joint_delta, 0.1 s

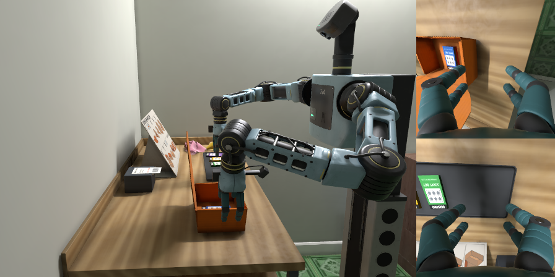R joints 81 69 -89 108 85 -84 -54, 447 -308 116, 0 0 -100, -6 100 0, 66, tips 19 -41 131, 19 41 131, -19 41 131, -19 -41 131. L joints 31 58 -24 99 85 -95 -64, 465 296 130, 1 -38 -93, -3 93 -38, 67, tips 19 41 131, 19 -42 131, -19 -42 131, -19 42 131. Torso joints 754. Base. Camera 547 1083 490, -3 -98 -22, -100 3 -1

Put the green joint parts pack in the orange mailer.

R489586505463509512378501t500500500m500500500r500499500 L501500500500499500501501t500500500i500500500m500500500r500501500 B500500500
